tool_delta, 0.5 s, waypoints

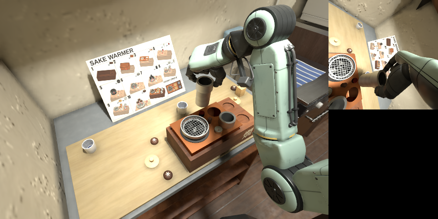R 110 369 478, 16 91 37, -91 -1 41, 33, tips 20 20 149, 20 90 150, 8 54 76, -13 51 68. Base. Camera 651, -5 72 69, 100 7 0

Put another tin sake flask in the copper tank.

R495455543502500502485t501525495i503474494m500500500r500500500 B500500500
